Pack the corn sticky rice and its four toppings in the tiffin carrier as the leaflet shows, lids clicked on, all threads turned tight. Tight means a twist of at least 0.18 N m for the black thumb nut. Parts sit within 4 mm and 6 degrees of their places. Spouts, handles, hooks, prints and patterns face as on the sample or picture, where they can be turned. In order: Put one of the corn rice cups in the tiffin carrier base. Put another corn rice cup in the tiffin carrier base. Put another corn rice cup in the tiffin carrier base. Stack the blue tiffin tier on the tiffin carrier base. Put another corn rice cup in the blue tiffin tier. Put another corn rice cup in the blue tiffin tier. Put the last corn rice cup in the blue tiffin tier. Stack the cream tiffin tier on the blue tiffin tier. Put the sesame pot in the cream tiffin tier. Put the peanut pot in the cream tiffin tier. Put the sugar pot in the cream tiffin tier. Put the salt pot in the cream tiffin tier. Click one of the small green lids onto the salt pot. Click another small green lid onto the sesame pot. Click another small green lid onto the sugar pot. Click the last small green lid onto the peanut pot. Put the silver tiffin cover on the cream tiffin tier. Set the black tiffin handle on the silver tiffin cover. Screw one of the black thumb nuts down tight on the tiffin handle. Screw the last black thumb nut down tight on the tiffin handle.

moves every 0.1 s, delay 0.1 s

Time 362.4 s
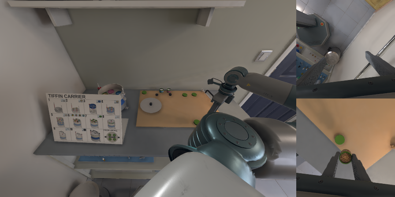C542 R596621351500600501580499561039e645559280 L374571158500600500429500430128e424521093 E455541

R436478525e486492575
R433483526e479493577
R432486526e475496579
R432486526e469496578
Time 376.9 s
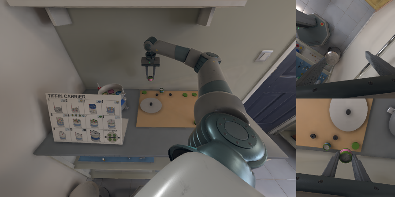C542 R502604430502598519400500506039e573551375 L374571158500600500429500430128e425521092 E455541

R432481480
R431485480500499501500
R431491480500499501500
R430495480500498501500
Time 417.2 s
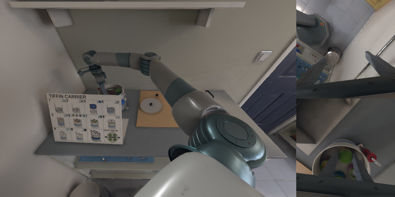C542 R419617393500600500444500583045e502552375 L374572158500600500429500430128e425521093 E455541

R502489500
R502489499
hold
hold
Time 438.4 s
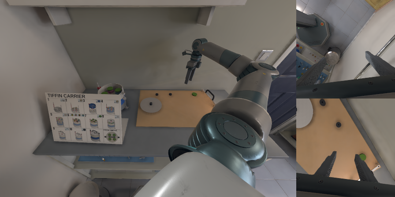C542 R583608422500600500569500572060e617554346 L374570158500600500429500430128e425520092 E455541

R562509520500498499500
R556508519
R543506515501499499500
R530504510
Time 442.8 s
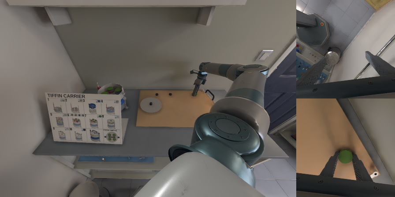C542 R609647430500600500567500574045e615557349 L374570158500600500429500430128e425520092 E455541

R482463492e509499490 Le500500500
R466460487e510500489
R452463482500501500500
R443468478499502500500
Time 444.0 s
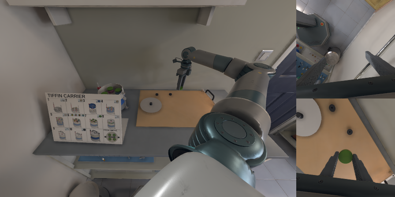C542 R561617413500600500571500571045e616555347 L374570158500600500429500430128e425520092 E455541

R439471477500502501500
R439471476499502501500
R439471476
R439471476499502500500e465492526
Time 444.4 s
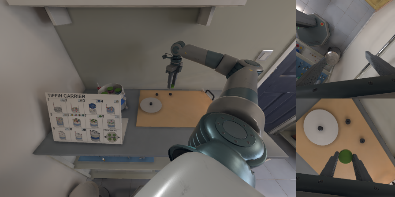C542 R541607406500600501572500569045e609554354 L374570158500600500429500430128e425520092 E455541

R439471477e462489526
R438471477500502500500e459486527
R438472477
R437474478500502500500
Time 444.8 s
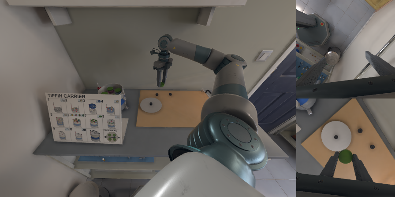C542 R520598398500600500574500568045e597551363 L374570158500600500429500430128e425520092 E455541

R436477479
R435480481500502501500
R433483482
R432487484500502501500
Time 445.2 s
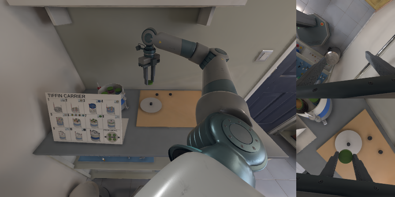C542 R499591392501600500575500566045e580547372 L374570158500600500429500430128e425520092 E455541

R431491486e438486516
R430496489500502500500
R430500491500502500500
R431505493500502501500
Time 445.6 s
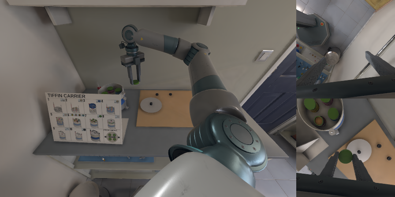C542 R476588388501600500576500565045e560542378 L375570158500600500429500430128e425520092 E455541

R431508496500502501500
R431511497501502501500
R432513498501502501500
R440519498
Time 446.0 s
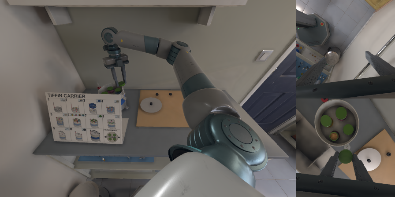C542 R452591387501600499578500563045e538541380 L375570158500600500429500430128e426520092 E455541

R450525498501501501500
R468526499
R484522500
R496514501
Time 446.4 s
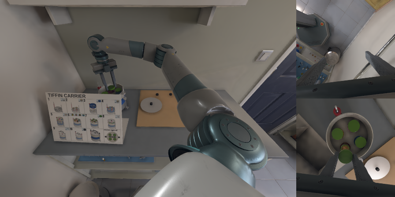C542 R437599386501600500579500562045e521544379 L375570157500600500429500430128e426520092 E455541

hold
R502502500
hold
hold
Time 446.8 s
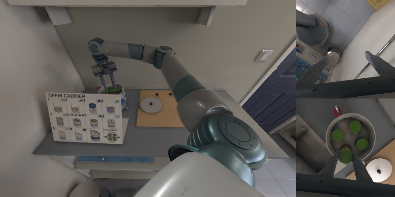C542 R436601386500600500579500562045e520546379 L375570157500600500429500430128e426520092 E455541

hold
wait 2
R503499500
hold
hold
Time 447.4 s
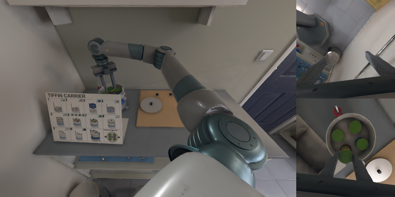C542 R436602386500600500579500562045e520546379 L375570157500600500429500430128e426520092 E455541

R502499500
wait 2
R502505500
R502511500
R502522500
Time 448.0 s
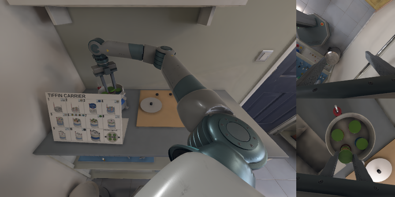C542 R436602386500600500579500562045e521546379 L375570157500600500429500430128e426520092 E455541

R501529500
R501530500
R501526500
R502522499
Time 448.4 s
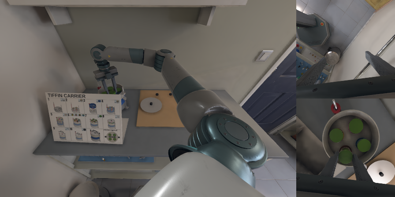C542 R436610386500600500579500562045e521550379 L375570157500600500429500430128e426520092 E455541

R502521499
R501519500
R501518500
R502519500
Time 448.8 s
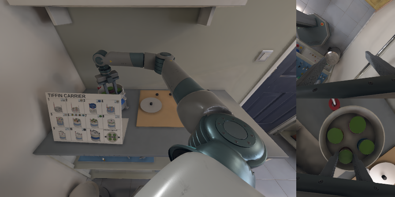C542 R436616387499600500579500562045e521553380 L375570158500600500429500430128e426520092 E455541

hold
R502516500
R502512500e499502500
R502504500e499498500
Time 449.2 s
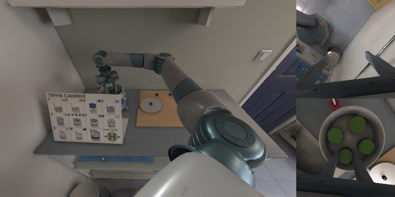C542 R436616387499600501579500562045e521554381 L374571158500600500429500430128e425520093 E455541

R502497500e499495500 Le500497500
R502493500e499495500 Le500498501
R502490500
hold
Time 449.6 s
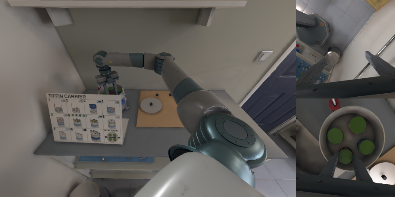C542 R436616386500600500579500562045e521553380 L374571158500600500429500430128e425521092 E455541

R502492499
hold
hold
hold
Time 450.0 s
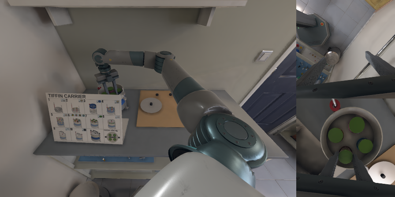C542 R436614386500600500579500562045e521552379 L375571157500600500429500430128e426520092 E455541

hold
hold
R501495500
R501489500
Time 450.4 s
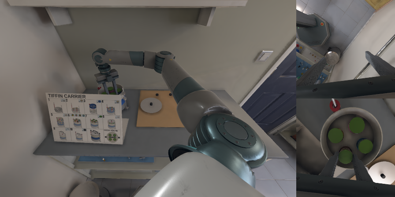C542 R436614386500600500579500562045e521552379 L375571157500600500429500430128e426520092 E455541

R501478500
R501471499
R501471499
R502477499
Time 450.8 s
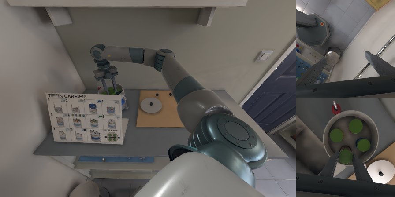C542 R436607386500600500579500562045e521549379 L375571157500600500429500430128e426520092 E455541

R502486500
hold
hold
hold
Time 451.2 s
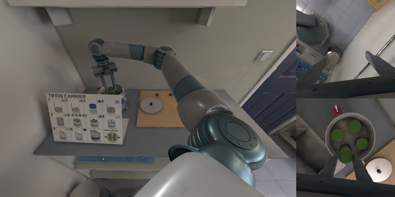C542 R436602386500600500579500562045e521546379 L375571157500600500429500430128e426520092 E455541

R501505500
R501512500
R501523500
R501530500
R502531500
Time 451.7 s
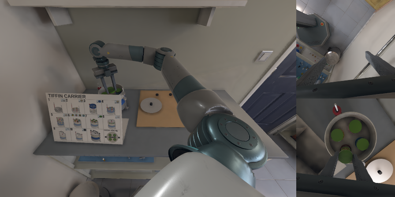C542 R436606386500600500579500562045e521548379 L375571157500600500429500430128e426520092 E455541

R502527500
R502523500
R501522500
R501520500
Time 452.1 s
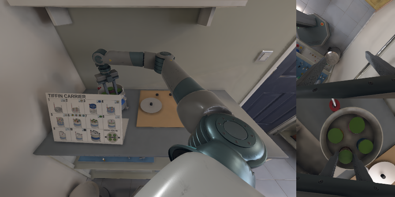C542 R436615386500600500579500562045e521553379 L375571157500600500429500430128e426520092 E455541

R501521500
R502522500
R502522500499500499500
R502518500
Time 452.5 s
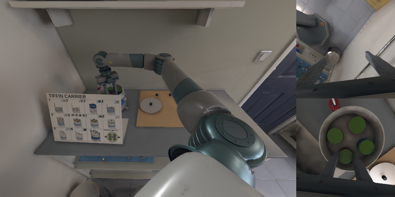C542 R435617388499600501579500562045e520554381 L374571158500600500429500430128e425520093 E455541

R502513500
R502505500
R502497500
R502492500
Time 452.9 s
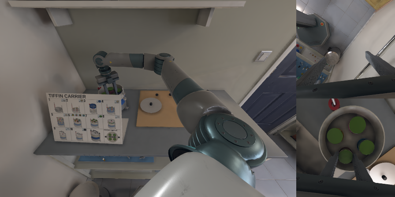C542 R436617387500600500579500562045e520554380 L374571158500600500429500430128e425520093 E455541

R501489500
R502489499
R502492498
hold
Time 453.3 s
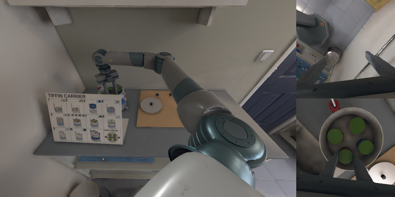C542 R436614386500600500579500562045e521553379 L375571157500600500429500430128e426520092 E455541

hold
hold
hold
hold
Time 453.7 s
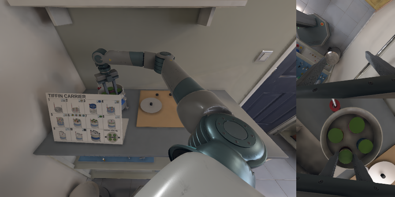C542 R436614386500600500579500562045e521552379 L375571157500600500429500430128e426520092 E455541

R501502500
R501505500
R501507500
R501508500
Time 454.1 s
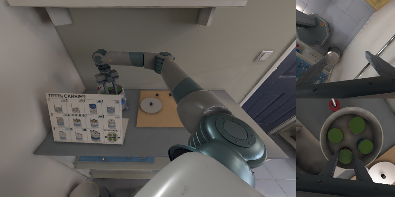C542 R436615386500600500579500562045e521553379 L375571157500600500429500430128e426520092 E455541

hold
R502503500500500500510
hold
hold
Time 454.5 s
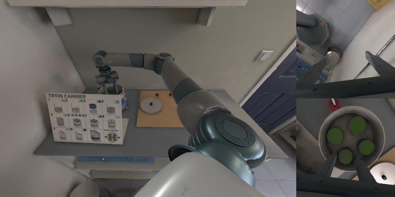C542 R436617386500600500579500562055e521554379 L375571157500600500429500430128e426520092 E455541

hold
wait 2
R501493499
R501485500
R502471502e500482499
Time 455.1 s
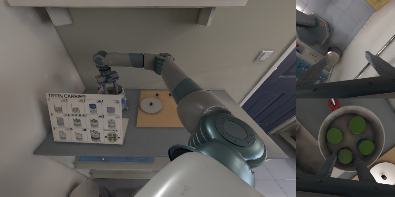C542 R436617386500600500579500562055e521554379 L375571157500600500429500430128e426520092 E455541

R505460507
R514458520
R524463533
R533473545
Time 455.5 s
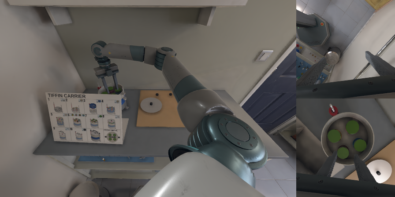C542 R438604390500600500579500562055e522547379 L375570157500600500429500430128e426520092 E455541

R540481549500499500484
R549494543
R556506532
R561520517500499500500
